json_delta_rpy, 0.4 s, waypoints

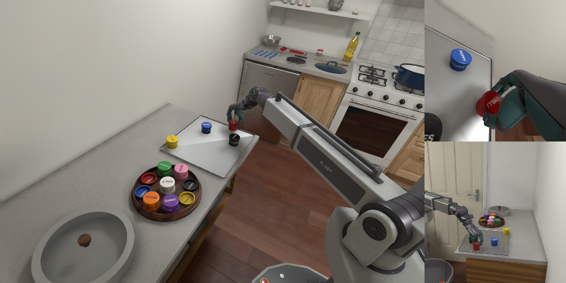R 478 -643 921, 0 0 -100, 71 -71 0, 47, tips 15 15 122, 24 78 123, 6 77 123, -8 29 72, -16 30 63. Camera 508 419 1565, 5 -80 -60, -99 -13 9

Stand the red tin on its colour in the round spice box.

{"arm": {"position": {"x": 25.6, "y": 39.1, "z": 69.9}, "rotation": {"roll": -0.1, "pitch": 0.0, "yaw": 0.0}, "grip": 0.34, "thumb": {"thumb_x": 1.6, "thumb_y": 23.5, "thumb_z": -5.9}, "index": {"index_x": -1.4, "index_y": -11.8, "index_z": -1.1}, "middle": {"middle_x": 0.0, "middle_y": -14.0, "middle_z": -4.0}, "ring": {"ring_x": 0.1, "ring_y": -1.6, "ring_z": -6.0}, "little": {"little_x": 0.7, "little_y": 0.0, "little_z": -4.2}}}
